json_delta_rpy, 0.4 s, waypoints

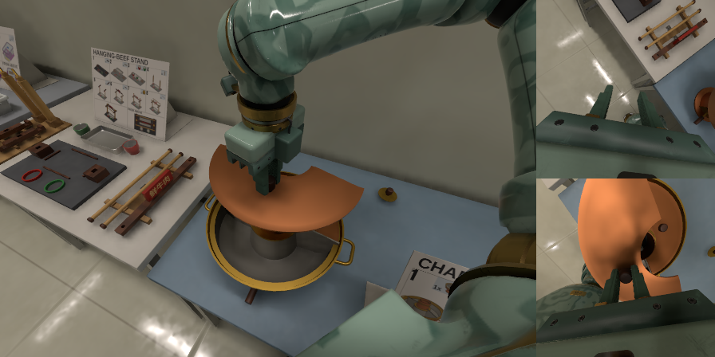R 361 -156 350, 1 -2 -100, 39 -92 2, 21. L 447 337 323, 46 -8 -88, -18 -98 0, 44. Base. Head -28 47. Camera 139 -38 626, 60 -32 -73, -47 -88 0

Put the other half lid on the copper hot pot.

{"right": {"position": {"x": -39.4, "y": 61.0, "z": -60.4}, "rotation": {"roll": 0.6, "pitch": 0.8, "yaw": 1.3}, "grip": 0.00}, "left": {"position": {"x": 0.0, "y": 0.0, "z": 0.1}, "rotation": {"roll": -0.1, "pitch": 0.0, "yaw": 0.0}}, "head": {"pan": 1.0, "tilt": -0.9}}
